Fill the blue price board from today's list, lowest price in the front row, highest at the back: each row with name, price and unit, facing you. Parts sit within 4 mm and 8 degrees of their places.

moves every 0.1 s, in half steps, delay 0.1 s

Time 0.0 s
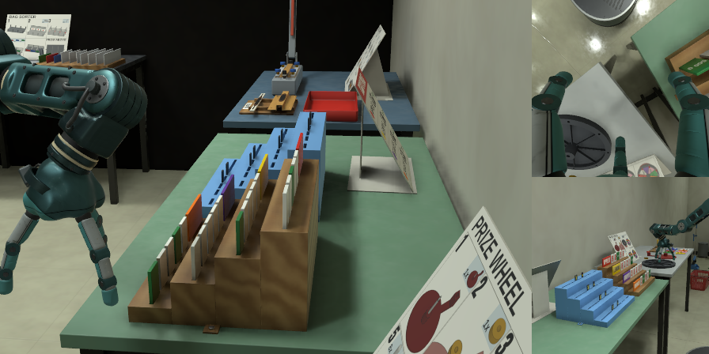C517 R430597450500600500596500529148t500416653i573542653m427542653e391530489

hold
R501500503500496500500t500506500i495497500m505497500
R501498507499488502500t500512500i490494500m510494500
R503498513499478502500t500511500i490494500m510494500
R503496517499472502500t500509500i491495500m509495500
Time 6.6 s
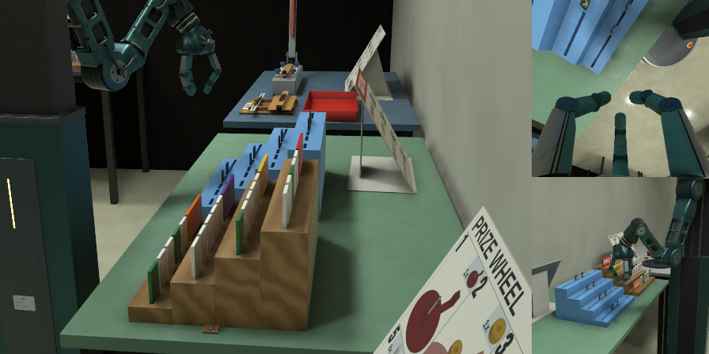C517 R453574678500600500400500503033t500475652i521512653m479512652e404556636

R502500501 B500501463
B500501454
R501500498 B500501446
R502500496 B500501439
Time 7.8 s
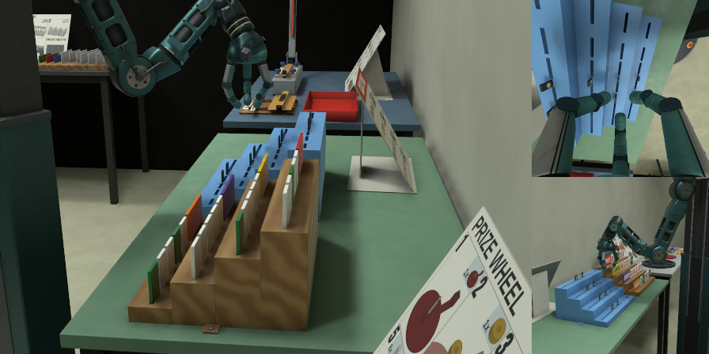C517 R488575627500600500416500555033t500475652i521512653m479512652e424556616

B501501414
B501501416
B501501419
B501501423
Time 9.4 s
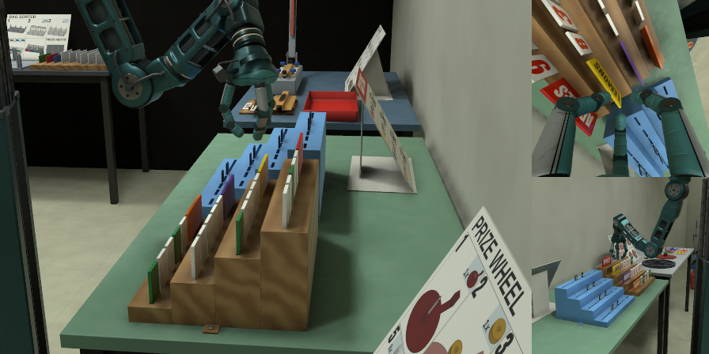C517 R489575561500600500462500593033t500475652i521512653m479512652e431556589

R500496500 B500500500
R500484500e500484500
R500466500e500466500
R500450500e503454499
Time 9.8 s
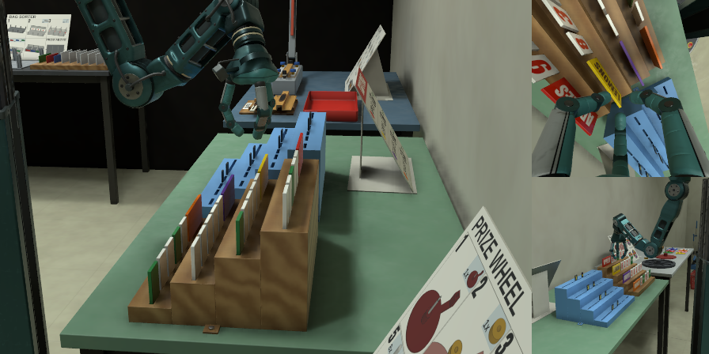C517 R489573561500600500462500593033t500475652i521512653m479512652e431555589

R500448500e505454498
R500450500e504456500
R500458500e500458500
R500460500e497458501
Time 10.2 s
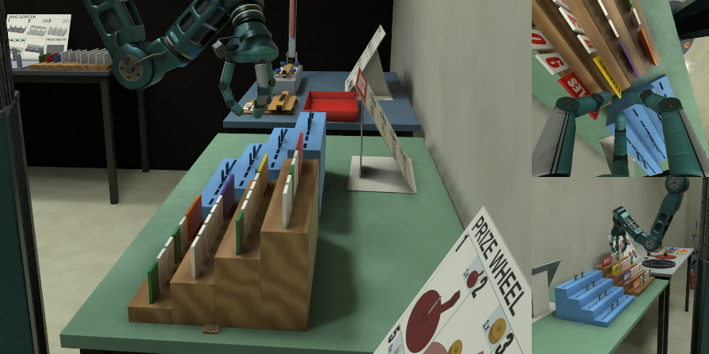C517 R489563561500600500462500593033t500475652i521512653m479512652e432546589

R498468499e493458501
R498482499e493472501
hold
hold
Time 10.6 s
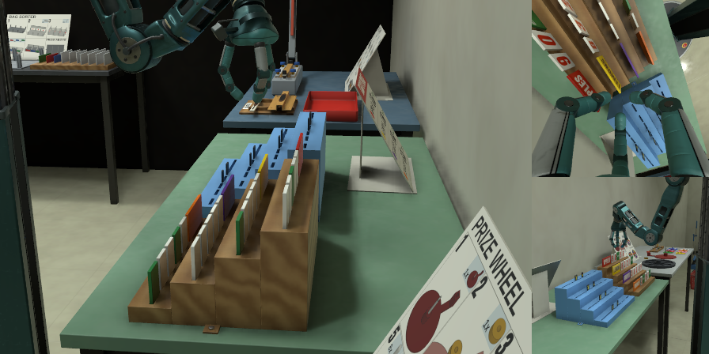C517 R489556561500600500462500593033t500475652i521512653m479512652e430538589

hold
R502498501
hold
R501510498
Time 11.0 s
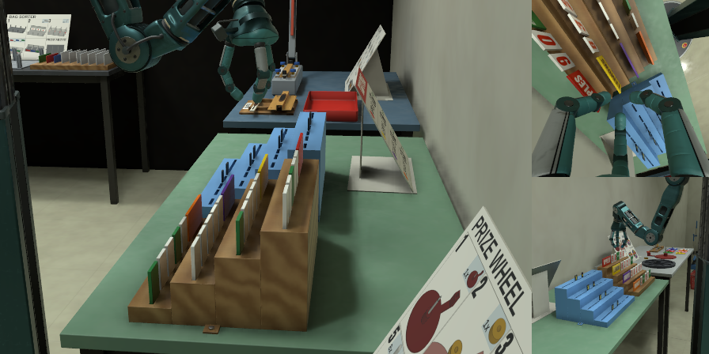C517 R489556561500600500462500593033t500475652i521512653m479512652e431538589

R504524493
R507542490503500499500
R511558488505500498500
R514574485510500498500
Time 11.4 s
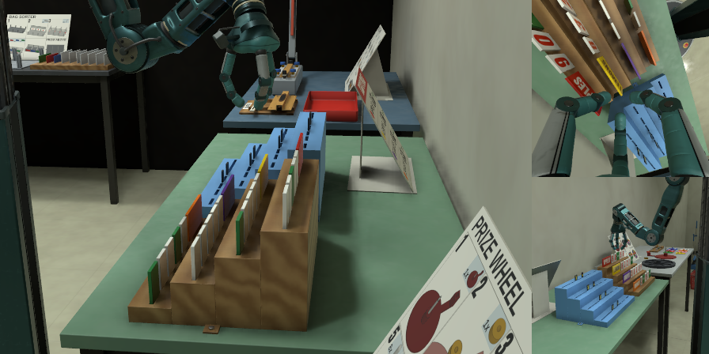C517 R490563559500600501462499593033t500475652i521512653m479512652e428539589

R516584481512500499500
R516584481510500498500
R514578485
R512566490
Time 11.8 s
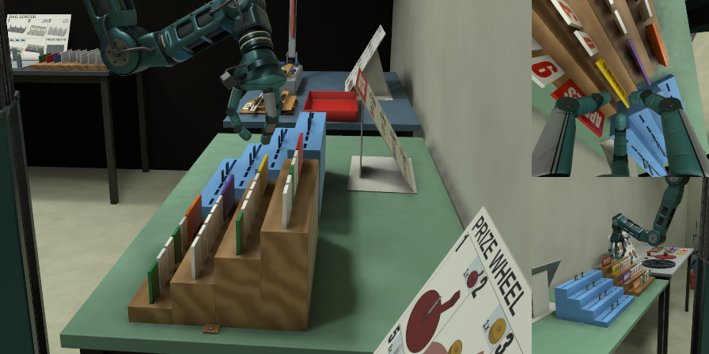C517 R493579556500600509462492592033t500475652i521512653m479512652e426539587

R508554493501498498500
R504540496
R501528498
R500516500
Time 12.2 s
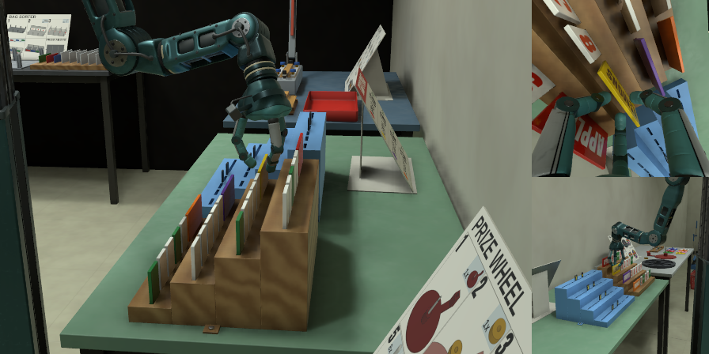C517 R495590555501600509461492592033t500475652i521512653m479512652e426539587

hold
hold
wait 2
Rt500506502i495497501m505497501
Ri493496499
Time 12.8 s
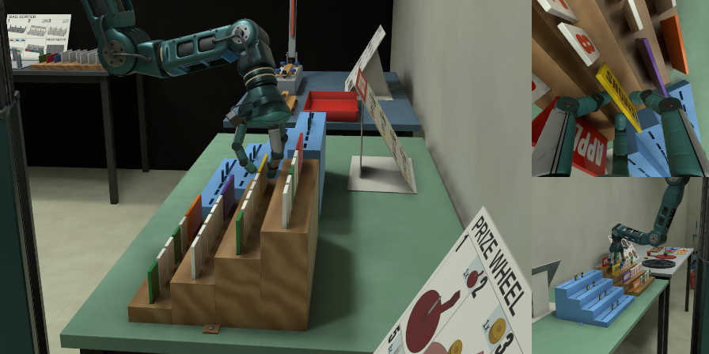C517 R495591555501600509461492592033t500475652i521512653m479512652e426539587

Rt500508500i492496498
Rt500507499i491495497m506497500
Ri492495497m505497499
Ri492496497
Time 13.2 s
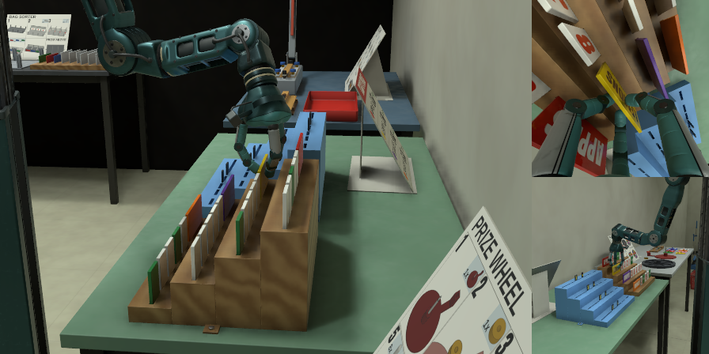C517 R495591555501600509461492592015t500484653i512507651m485509653e426539587

Rt500502499i492496496
Ri492495496m503498499
Rt500504498m505497499
Rm506496498
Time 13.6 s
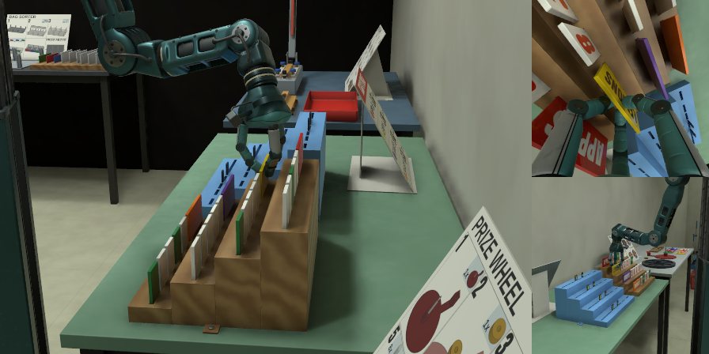C517 R495591555501600509461492592012t500485653i510506650m486508653e426539587

Rt500505497m507496497
Rt500506497m508496496
R500496500
R500484500
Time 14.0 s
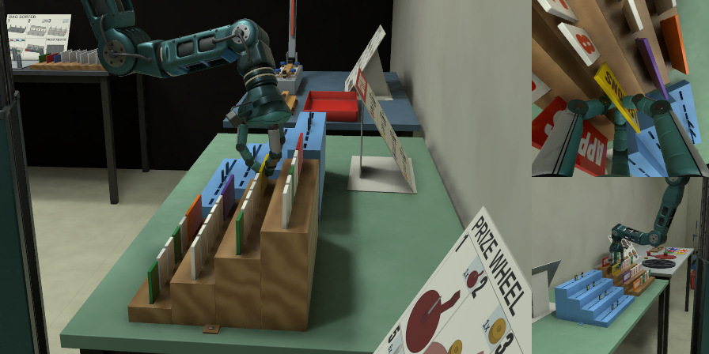C517 R495591555501600509461492592009t500486652i510506651m488507653e426539587

R499466502
R493448514
R485438535
R476450566
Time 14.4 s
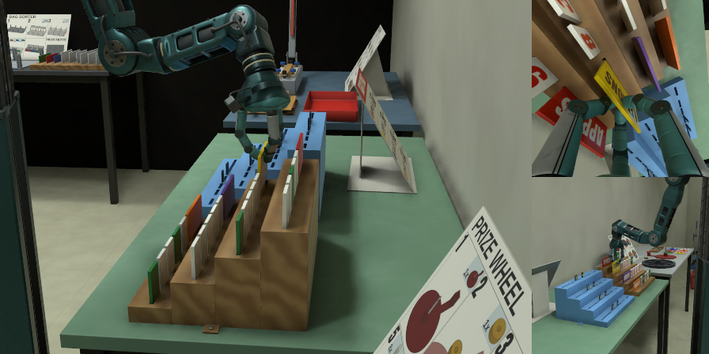C517 R494582558501600509461492592009t500487652i510506651m489507652e425540588

R474468592
R477492607
R485508614502500501500
R490516614
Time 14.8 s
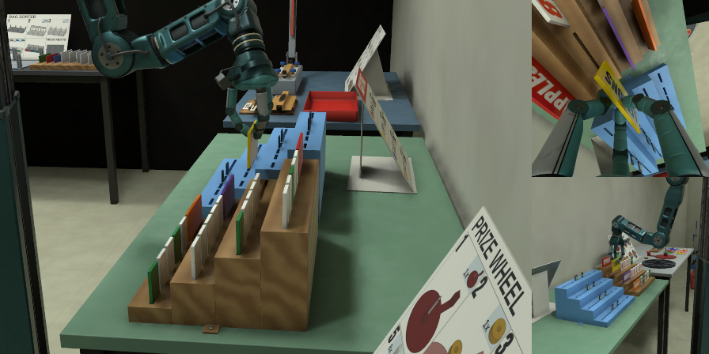C517 R489578578502600509461493592009t500487652i510506651m489507652e419542594

R492518613504500502500
R493518611
R491520614504500500500
R491518614504500500500
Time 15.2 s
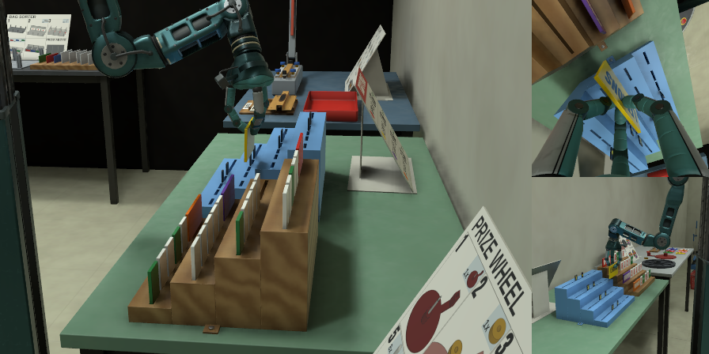C517 R488582599501600509461492592009t500487652i510506651m489507652e418542598

R492518613
R492518613504500502500
R491518612
R492518613504498500500
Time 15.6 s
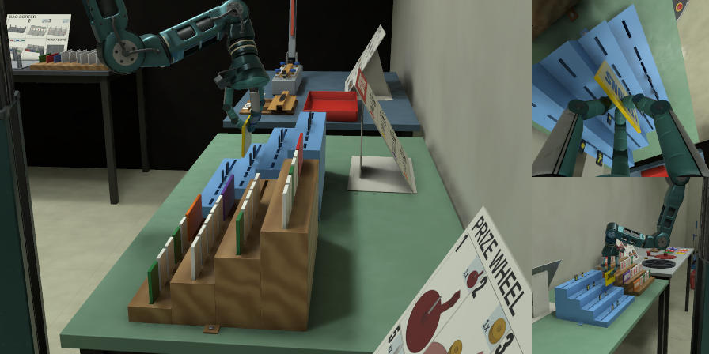C517 R486586625501599511462490592009t500487652i510506651m489507652e421541606

R492518613504498500500
R492518613504500500500
R491518612
R484520611504500502500
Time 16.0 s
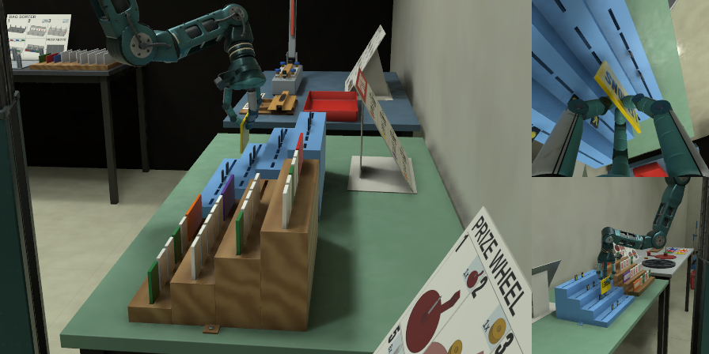C517 R484590649501599513461489591009t500487652i510506651m489506652e425537616

R477524607
R467534591
R462542575
R468550549
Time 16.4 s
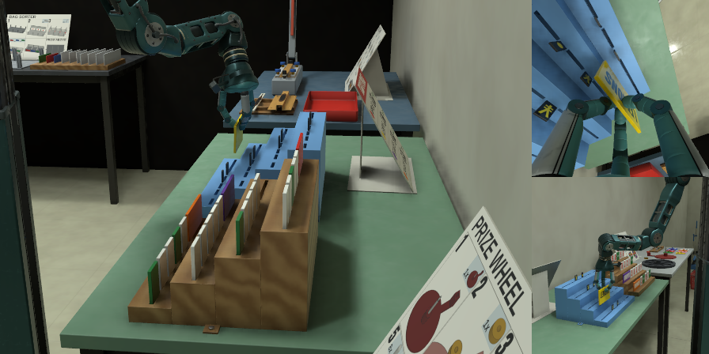C517 R478597668500599514461488591009t500487652i510506651m489506652e427533627

R480552526
R489546508
R497532501
R500516500
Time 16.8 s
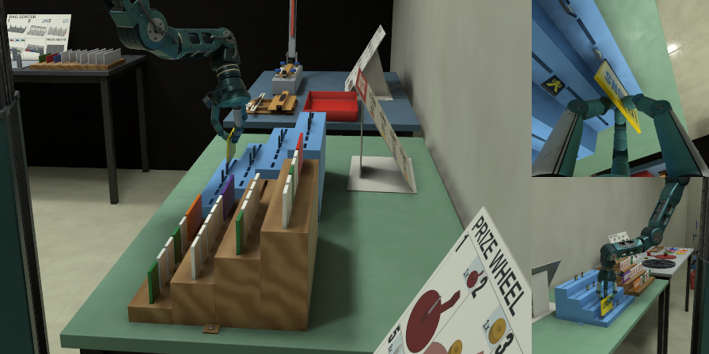C517 R475606672500599514461487591009t500487652i510506651m489506652e427532629

hold
hold
hold
hold
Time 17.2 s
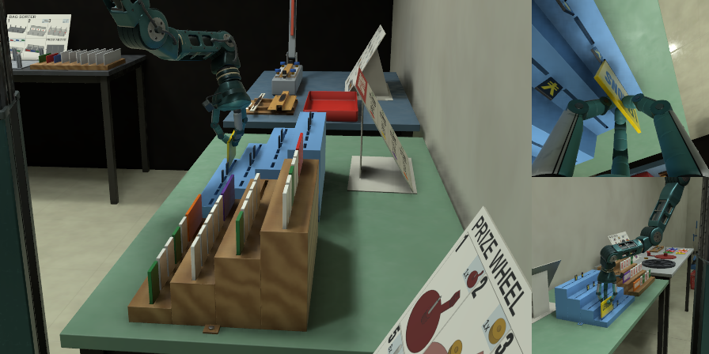C517 R475607672500599514461487591009t500487652i510506651m489506652e428532630

hold
R499502497503500495500
R498506499502502492500
R496512498501502494500
R498514499
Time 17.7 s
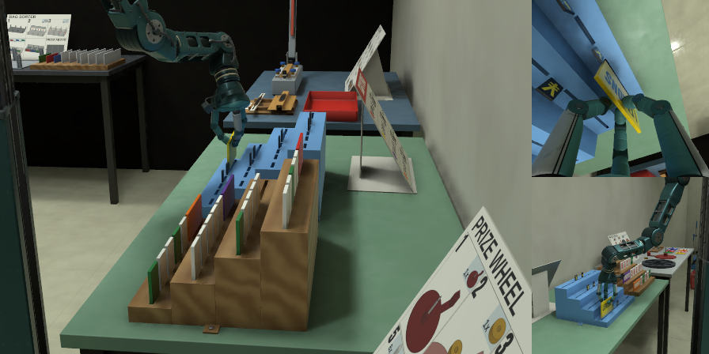C517 R475608672503599515461487591009t500487652i510506651m489506652e426533628

R499512497
R501506498
R500508500496500500500
R501512503493500501500
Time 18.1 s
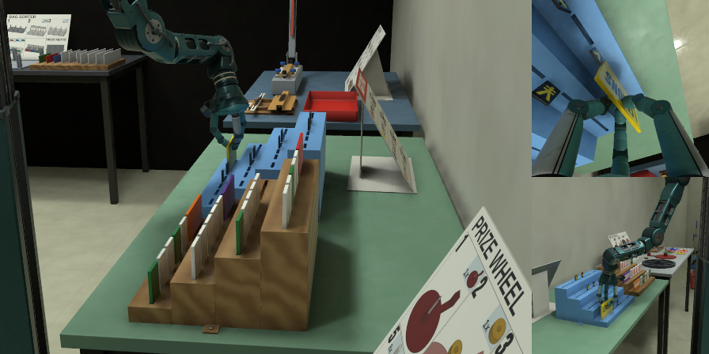C517 R475610672505599515461488591008t500488651i510506651m489506652e426532629

R500510500
R499506497497500501500
hold
hold
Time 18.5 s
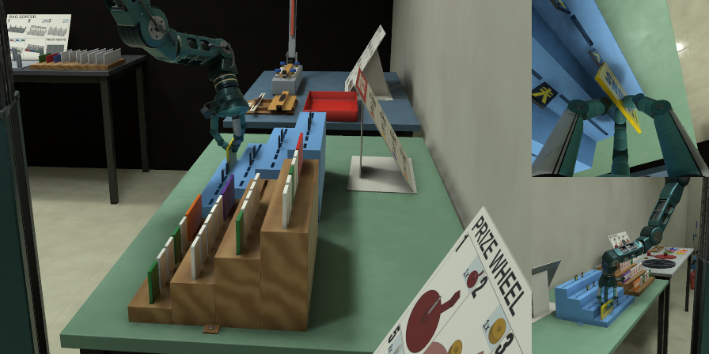C517 R475612672504599512461490592008t500488651i511506651m489506652e428531631

hold
R500506500497500501500t500499501i496498498m499500500
R501514503t500501500i499500500m500500501
R501514503t500499500i501500500m499500500
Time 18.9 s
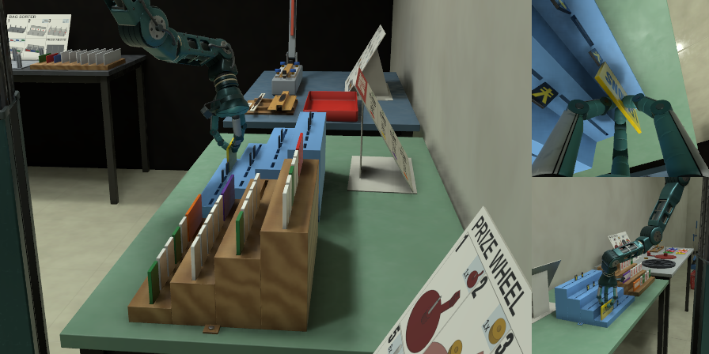C517 R474612672504599511461491592009t500487652i511506651m489506652e429530633

R502508501t500499500i501501500m499501500
R500502500t500497499i502501499m498501499
R500498500t500497500m497502500
R500486500t500491500i509505500m491505500
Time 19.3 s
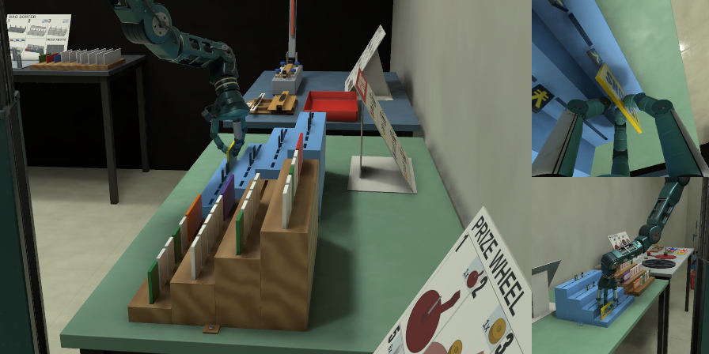C517 R475614672504599511461491592012t500486652i513507651m488507652e429529634

R500474496t500491501i508505501m491505500
R502468470
R506470440i503502501
R508474412
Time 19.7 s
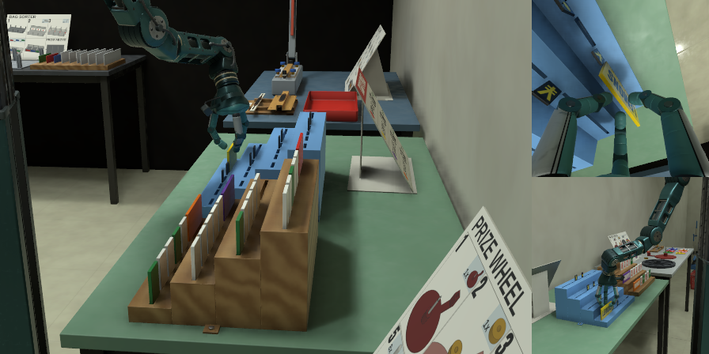C517 R475609668504599511461491592031t500476652i521512652m479512652e426534626

R509476397t500499500
R509478388497500501500
R511478389
R510480391497500501500
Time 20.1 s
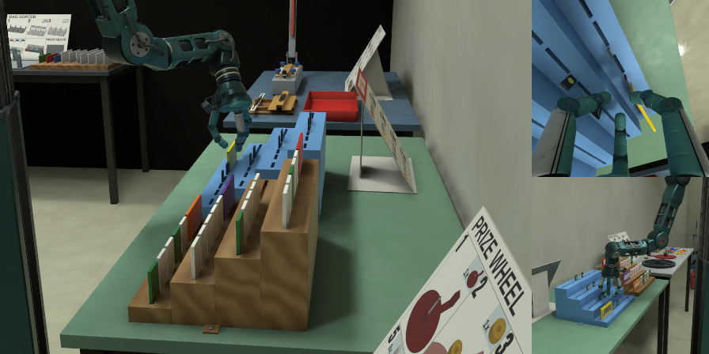C517 R477604647503599511461492592033t500475652i521512652m478513652e419540612

R509482388496500500500
R508486387
R507486389497500501500
R507488389497500501500
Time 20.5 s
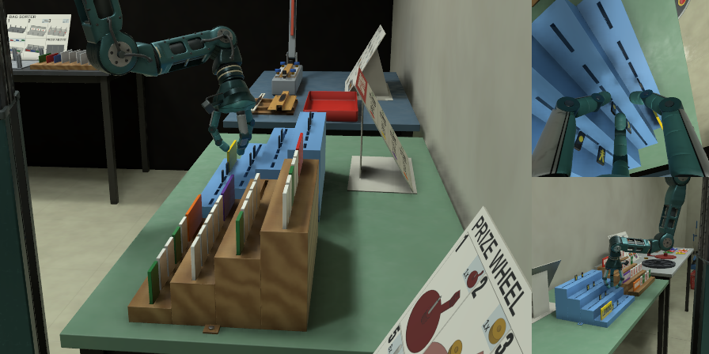C517 R479600624503600509461493592033t500475652i521512652m478513652e412543602

R505488388496500500500
R505490388496500500500
R506488386496500500500
R505488388
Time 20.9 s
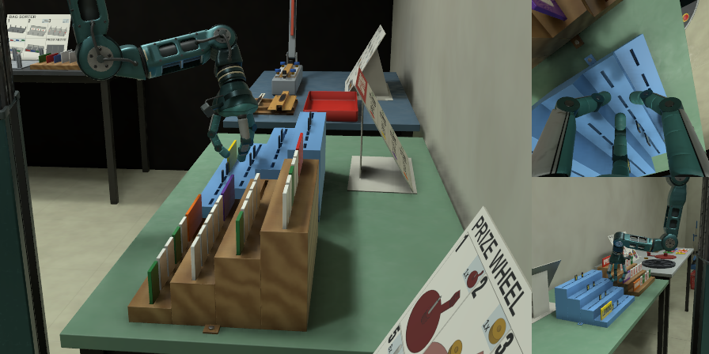C517 R480597601502600508461494592033t500475652i521512652m478513652e408543597

R507488389496500500500
R508490387
R508490387497500501500
R505490388497500501500
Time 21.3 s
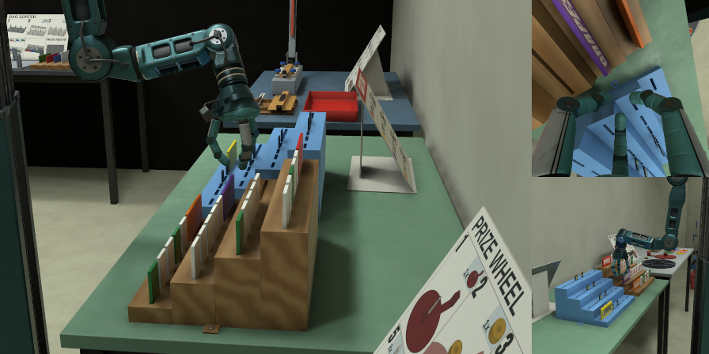C517 R481595577501600506461495592033t500475652i521512652m478513652e409543595

R501490386
R494496387496500500500
R486500390
R477510399
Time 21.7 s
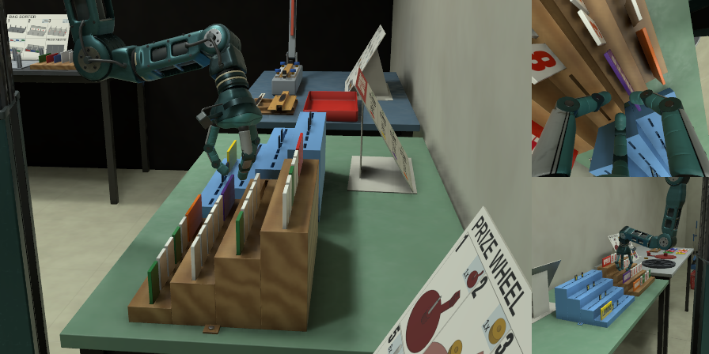C517 R481594557501600505461495592033t500475652i521512652m478513652e412543592

R474516409
R474526428
R479530449
R488530474
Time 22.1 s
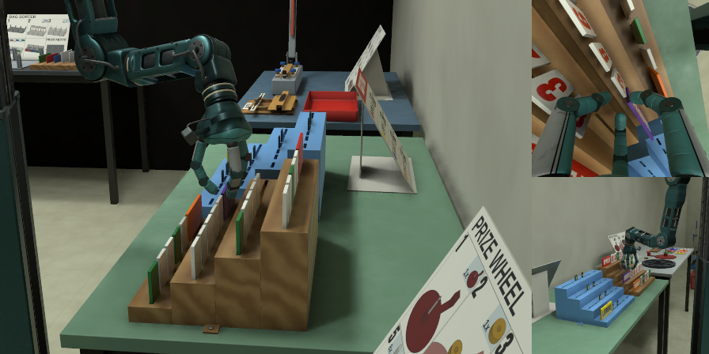C517 R475598537501600505461496592033t500475652i521512652m478513652e413542587

R496526491
R498518499
hold
hold
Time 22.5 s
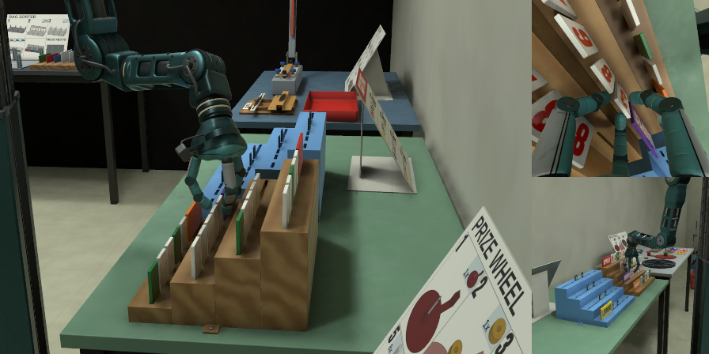C517 R474602534501600504461496592033t500475652i521512652m478513652e413542586

hold
hold
Rt500507501i495497501m505497501
Ri494496500
Rt500508500i493496499
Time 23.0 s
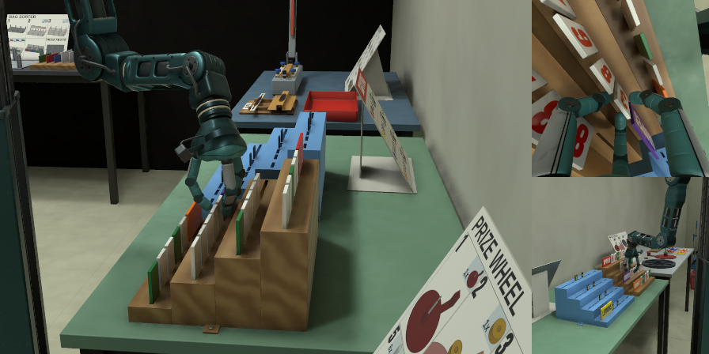C517 R474602534501600504461496592026t500480653i518511653m481511653e413542587

Rt500506499i492495497m506497500
Ri492495497m505497499
Ri492496497
Ri493496497
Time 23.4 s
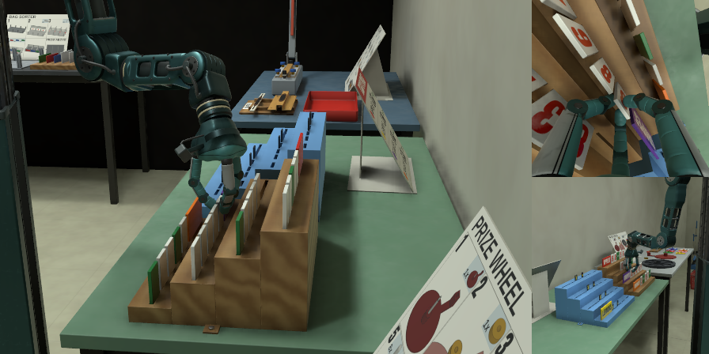C517 R474602534501600504461496592013t500485653i511506650m486508653e413542587

Rt500502500i492496497m504498499
Rt500503500m505497499
Rt500504499m507496498
Rt500505499m507496498
Rt500505498m508496497
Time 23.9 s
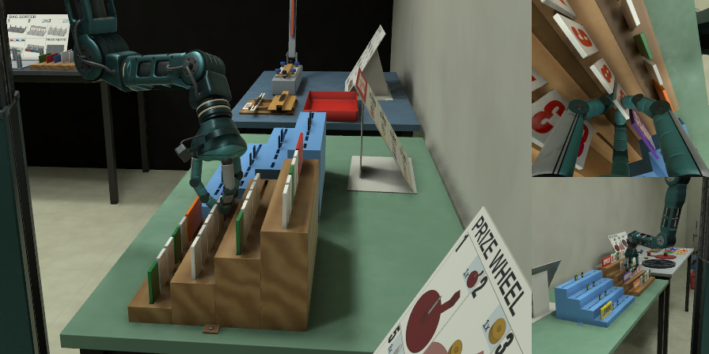C517 R474602534501600504461497592010t500486653i510506651m487507653e413542587

R500498500t500505497m507496496
R500486500
R500468500
R500444500
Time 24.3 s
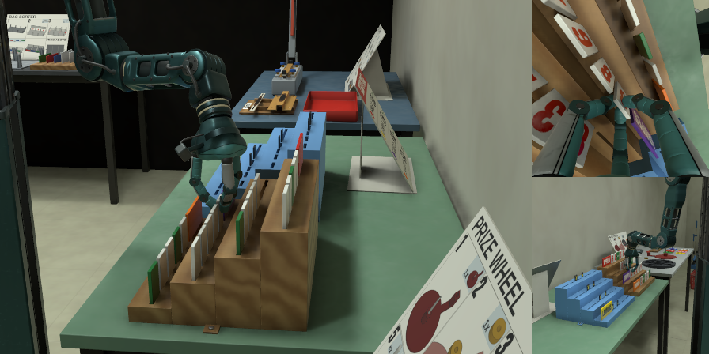C517 R474601534501600504461496592008t500487652i510506651m489506653e413542587

R500426500
R502408501
R500398504
R500400518
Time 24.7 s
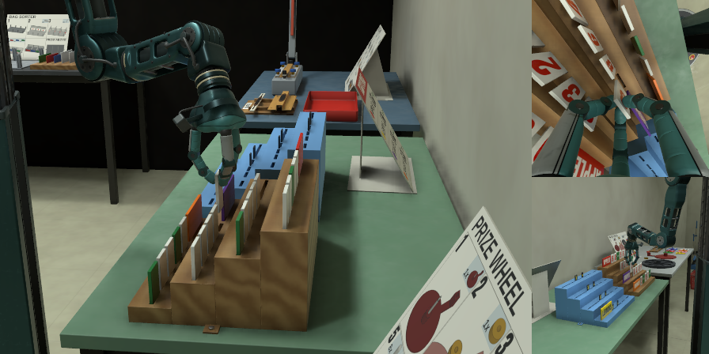C517 R475584534501600504461497592008t500487652i511506651m489506652e415542585

R498414535501500503500
R498456566
R498500593
R499524609
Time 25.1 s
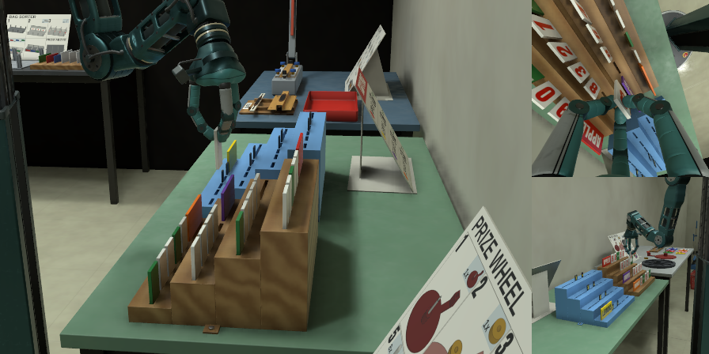C517 R474571544501600504461497592008t500487652i511506651m490506652e414542588

R498528611
R497528608
R498528606
R500526606
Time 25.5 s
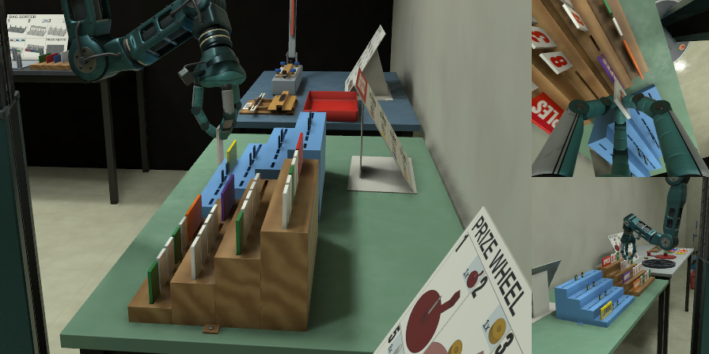C517 R474576567500600503461497592008t500487652i511506651m490506652e406543595

R499526607
R499526607
R499526607
R499526607
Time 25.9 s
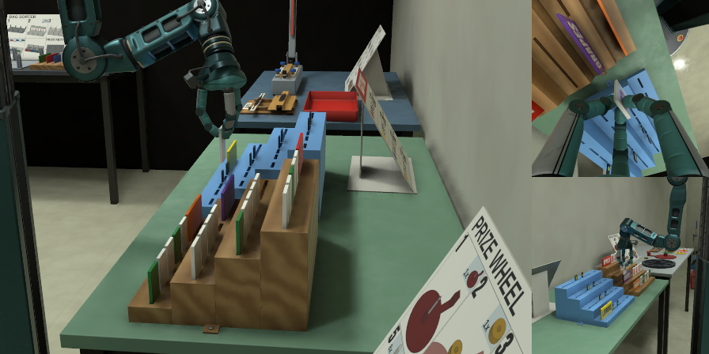C517 R474582589500600503461497592008t500487652i511506651m490506652e404544596

R499526607
R499526607
R499526607
R499526607
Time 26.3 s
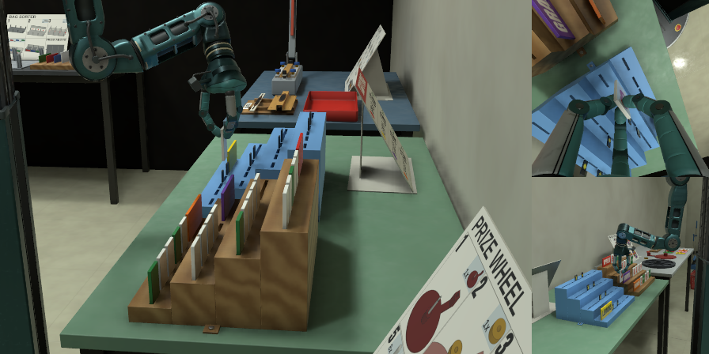C517 R473586608501600503461497592008t500487652i511506651m490506652e407543598

R501526608
R501524608
R499526605
R494536587
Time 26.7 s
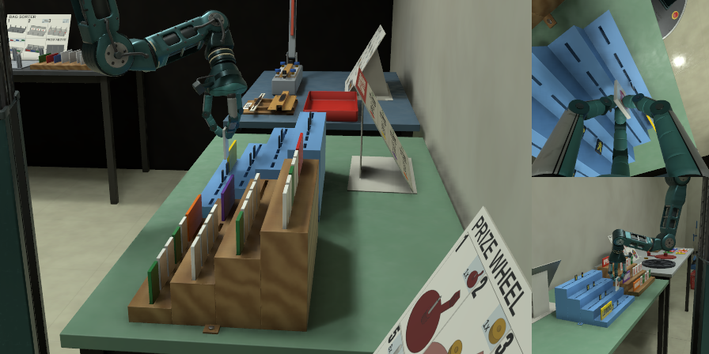C517 R473592631501600503461497592008t500487652i511506651m490506652e414542606

R490548564
R491556536
R494554512
R497544501502500501500
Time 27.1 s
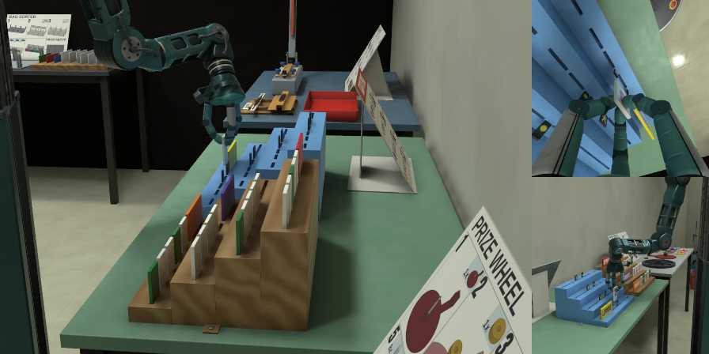C517 R472601645500600503461497592008t500487652i511506651m490506652e418540613

R500532500
R500518500
hold
hold
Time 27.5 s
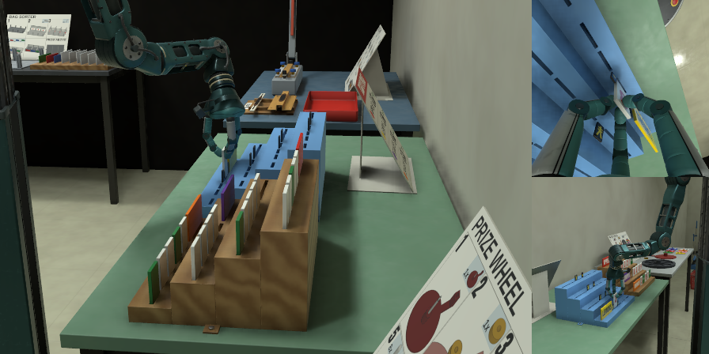C517 R471609645500600504461496592008t500487652i511506651m490506652e418540613

hold
hold
R501500498501500503500
R503504499503500504500
R502506501503500504500
